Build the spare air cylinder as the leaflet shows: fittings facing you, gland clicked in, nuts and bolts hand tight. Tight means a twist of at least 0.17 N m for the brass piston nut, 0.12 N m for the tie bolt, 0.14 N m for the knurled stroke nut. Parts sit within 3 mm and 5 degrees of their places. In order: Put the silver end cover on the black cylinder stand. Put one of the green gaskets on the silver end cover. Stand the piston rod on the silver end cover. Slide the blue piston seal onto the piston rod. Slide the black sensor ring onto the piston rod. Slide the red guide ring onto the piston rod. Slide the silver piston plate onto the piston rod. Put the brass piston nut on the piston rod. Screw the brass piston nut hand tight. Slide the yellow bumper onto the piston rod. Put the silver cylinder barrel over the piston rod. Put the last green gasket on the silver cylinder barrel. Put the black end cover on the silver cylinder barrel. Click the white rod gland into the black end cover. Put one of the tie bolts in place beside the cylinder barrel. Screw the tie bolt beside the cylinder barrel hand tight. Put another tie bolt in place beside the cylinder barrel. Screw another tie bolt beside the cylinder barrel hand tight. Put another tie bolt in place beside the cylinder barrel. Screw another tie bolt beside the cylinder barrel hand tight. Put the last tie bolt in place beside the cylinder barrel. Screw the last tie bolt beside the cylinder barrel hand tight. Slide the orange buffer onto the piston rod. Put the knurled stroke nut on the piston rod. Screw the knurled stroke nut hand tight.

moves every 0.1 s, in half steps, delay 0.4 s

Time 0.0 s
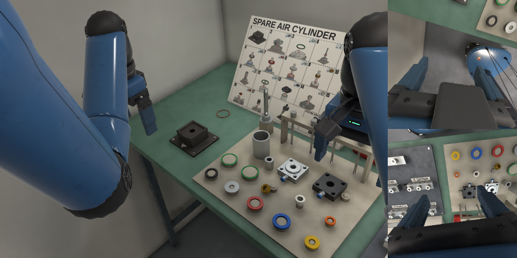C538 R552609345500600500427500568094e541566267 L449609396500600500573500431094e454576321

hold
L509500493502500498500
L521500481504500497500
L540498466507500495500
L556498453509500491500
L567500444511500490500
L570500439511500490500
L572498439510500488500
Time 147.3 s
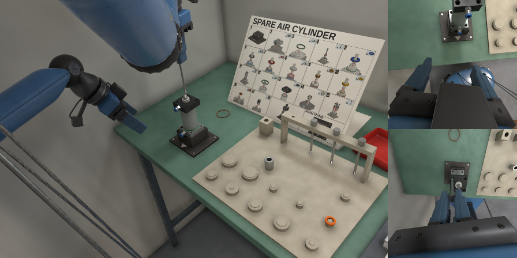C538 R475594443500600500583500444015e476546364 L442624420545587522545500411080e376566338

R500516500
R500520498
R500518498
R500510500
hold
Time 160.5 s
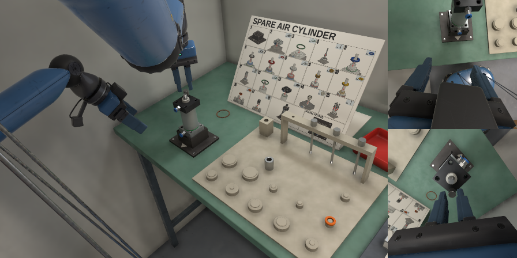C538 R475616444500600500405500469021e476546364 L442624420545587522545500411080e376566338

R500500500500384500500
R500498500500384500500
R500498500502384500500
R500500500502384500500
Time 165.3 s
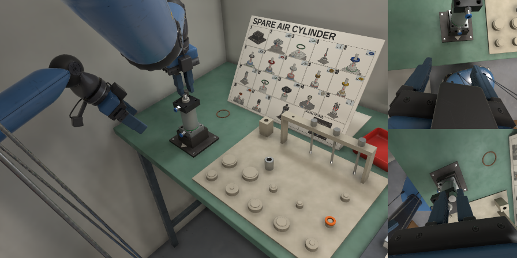C538 R475619444500600500584500554021e476546365 L442624420545587522545500411080e376566338

R500500500500386500500
R500500500500384500500
R500500500500384500500
R500500500500384500500
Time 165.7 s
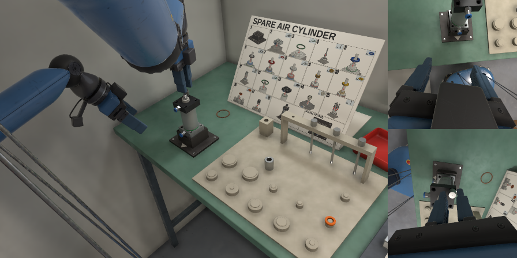C538 R475616443500600500531500595021e476546364 L442624420545586522545500411080e376566338

R500498500500384500500
R500498500500384500500
R500500500500384500500
R500500500500384500500
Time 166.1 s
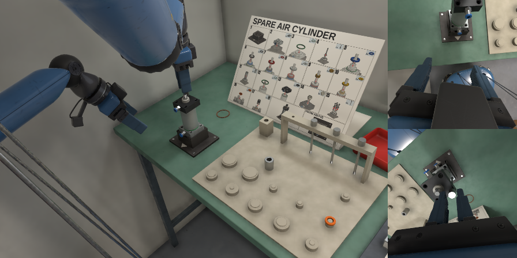C538 R475616444500600500446500584021e476546364 L442624420545587522545500411080e376566338

R500500500500384500500
R500500500500384500500
R500500498500384500500
R500498498500384500500
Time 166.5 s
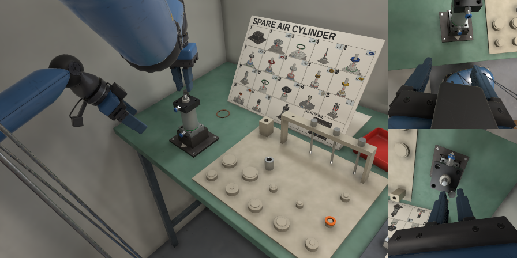C538 R475616444500600500401500512021e476546364 L442624420545587522545500411080e376566338

R500498500500384500500
R500500500500384500500
R500500500500384500500
R500500500500384500500
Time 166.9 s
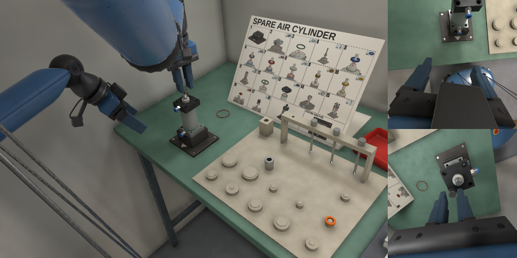C538 R475616443500600500427500431021e476546364 L442624420545587522545500411080e376566338

R500500500500384500500
R500500500500386500500
R500502500500390500500
R500512500500412500500
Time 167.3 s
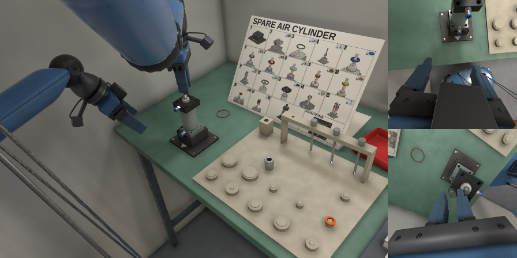C538 R475616444500600500507500400021e476546365 L442624420545587522545500411080e376566338

R500520498500442502500
R500514500500472502500
R500504500502492500500
hold
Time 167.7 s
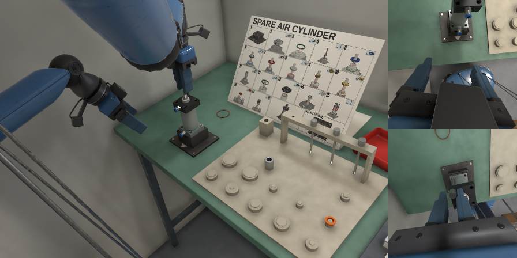C538 R475618444500600500575499434021e476546365 L442624420545586522545500411080e376566338

hold
hold
hold
R500500500500500500490
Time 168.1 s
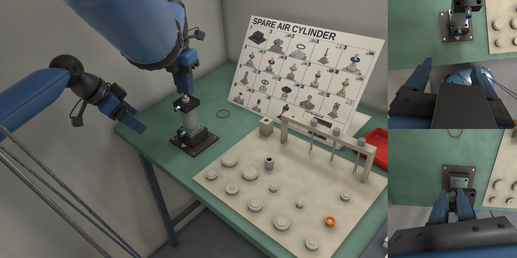C538 R475620444500600500583500444021e476546365 L442624420545587522545500411080e376566338

hold
hold
hold
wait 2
R500500500500526500495
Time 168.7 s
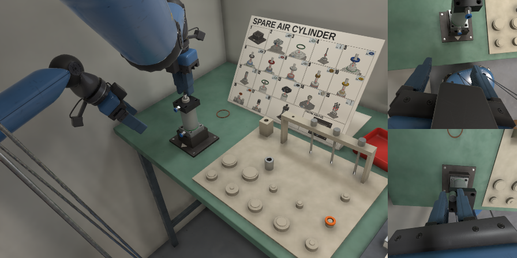C538 R475620443500600500583500444015e476546365 L442624420545587522545500411080e376566338

R500500500498572500500
R500500500498602500500
R500500500500612500500
R500500500500614500500
R498500500500614500500
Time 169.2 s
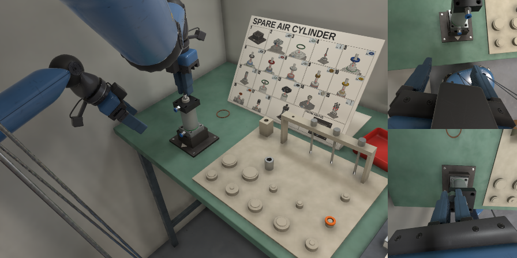C538 R475620443500600500573500432015e476546365 L442624420545587522545500411080e376566338

R498500500500614500500
R500500500500614500500
R500500500500614500500
R500500502500614500500
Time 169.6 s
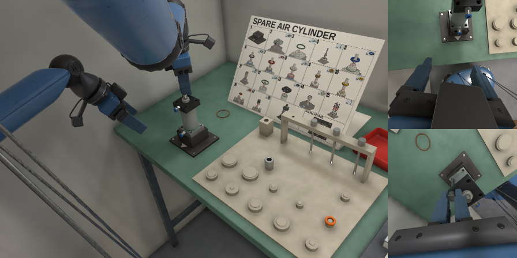C538 R475620443500600500498500400015e476546365 L442624420545587522545500411080e376566338

R500500502500614500500
R500500502500614500500
R500500500500614500500
R500500500500614500500
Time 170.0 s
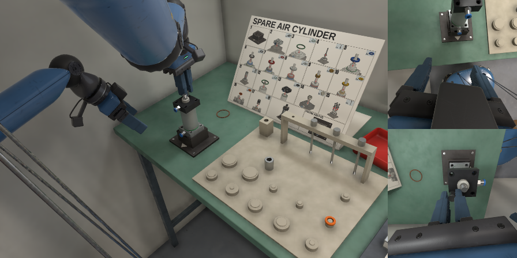C538 R475620443500600500423500437015e476546365 L442624420545586522545500411080e376566338

R500500502500614500500
R500500502500614500500
R500500500500614500500
R500500500500614500500
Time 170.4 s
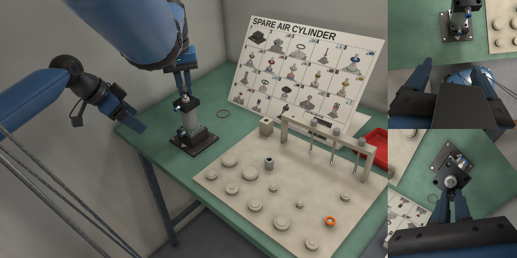C538 R475620443500600500402500518015e476546365 L442624420545586522545500411080e376566338

R500500500500614500500
R500500502500614500500
R500500500500614500500
R500500500500614500500
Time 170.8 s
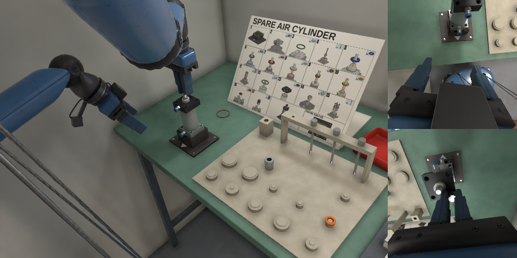C538 R475620443500600500450500586015e476546365 L442624420545586522545500411080e376566338

R500500500500614500500
R500500500500612500500
R500500500500588500514
R500500500500542500506
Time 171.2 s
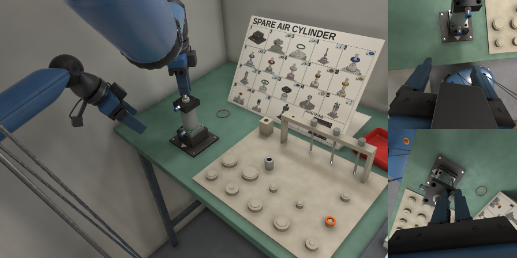C538 R475620443500600500533500594015e476546365 L442624420545586522545500411080e376566338

R500500500500510500500
hold
R500492500500490500500
R500482500500472500500
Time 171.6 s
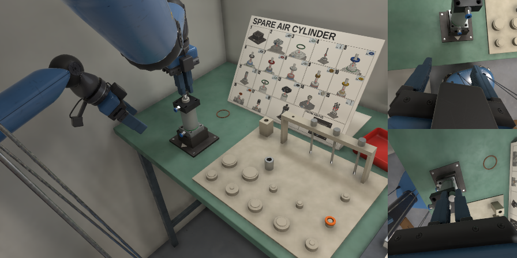C538 R475620443500600500585500553015e476546365 L442624420545587522545500411080e376566338

R500480500500442500500
R500488500500410500500
R500496498500390500500
R500498500500384500500
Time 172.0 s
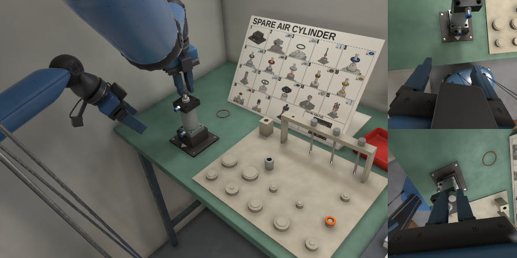C538 R475619444500600500586500551021e476546365 L442624420545587522545500411080e376566338

R500500500500384500500
R500500500500384500500
R500500500500386500500
R500500500500386500500
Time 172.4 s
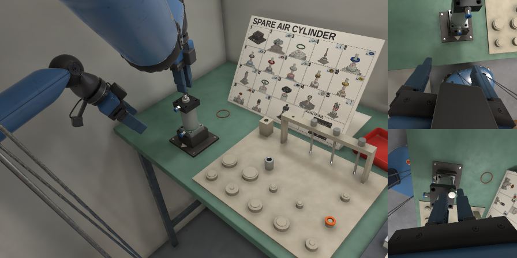C538 R475616443500600500530500595021e476546364 L442624420545586522545500411080e376566338

R500500500500384500500
R500498498500384500500
R500498500500384500500
R500500500500384500500
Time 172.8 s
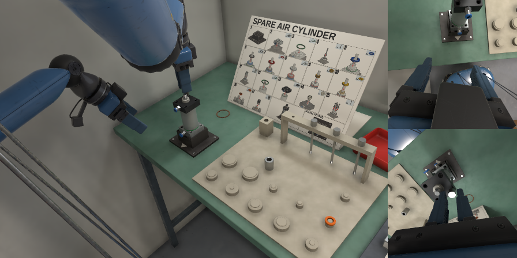C538 R475616444500600500446500584021e476546364 L442624420545587522545500411080e376566338

R500500500500384500500
R500500498500384500500
R500500500500384500500
R500500500500384500500
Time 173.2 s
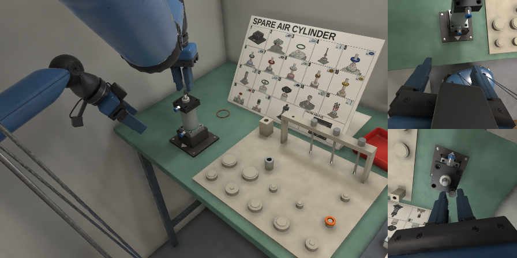C538 R475616444500600500401500512021e476546364 L442624420545587522545500411080e376566338

R500498500500384500500
R500498500500384500500
R500500500500384500500
R500500500500384500500
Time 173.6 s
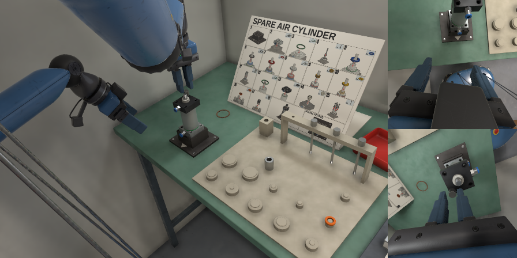C538 R475616444500600500427500431021e476546364 L442624420545587522545500411080e376566338

R500500500500386500500
R500502500500386500500
R500508498502400500500
R500516498500428500500
